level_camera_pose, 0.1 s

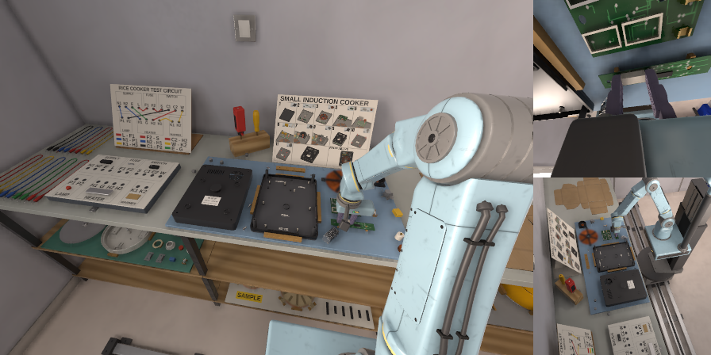R 248 561 417, 1 100 0, 99 -1 -16, 29. Base. Camera 597, 0 67 74, 100 0 0
R562640354501600500599499484029 B500500500

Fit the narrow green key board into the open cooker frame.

R562640354501600500599499484019
